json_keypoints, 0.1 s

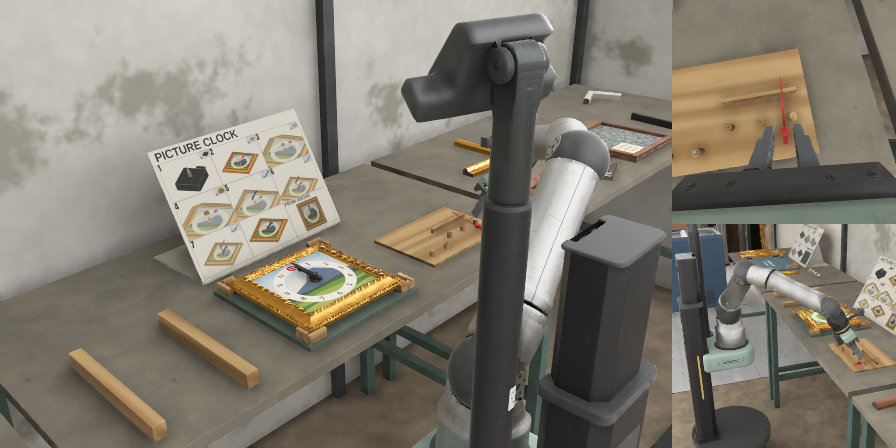R 431 -548 58, 50 -5 -86, -10 -100 0, 23. Base. Camera -457 782 764, 65 -63 -42, -70 -71 -3
{"arm": {"points": [370.5, -542.0, 161.9, 433.1, -526.4, 58.4, 429.0, -569.4, 58.4]}, "base": [0.0, 0.0, 0.000]}

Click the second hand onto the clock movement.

{"arm": {"points": [372.0, -541.7, 159.0, 434.7, -526.3, 55.5, 430.5, -569.3, 55.6]}, "base": [0.0, 0.2, 0.000]}
